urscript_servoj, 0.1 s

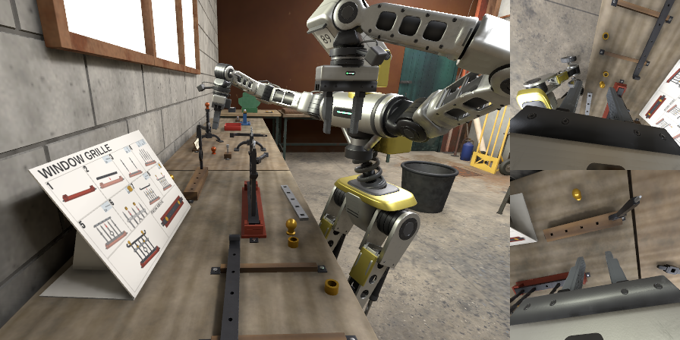R joints 110 69 -90 101 -88 100 -128, 446 -373 243, 19 -7 -98, -35 -94 0, 38. L joints 138 60 -105 112 -58 106 -57, 341 260 321, 0 0 -100, 94 -35 0, 46. Torso joints 416. Base. Camera 729 725 408, -37 -88 -30, -92 38 1
servoj([1.9192, 1.2111, -1.5764, 1.7650, -1.5439, 1.7367, -2.2413]) # right
rq_move(167) # right
servoj([2.4144, 1.0450, -1.8370, 1.9595, -1.0092, 1.8490, -0.9894]) # left
rq_move(149) # left
set_torso([0.416])
set_base([0.000, 0.000, 0.0000])

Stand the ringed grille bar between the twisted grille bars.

servoj([1.8959, 1.2722, -1.5721, 1.6768, -1.5817, 1.7222, -2.3925]) # right
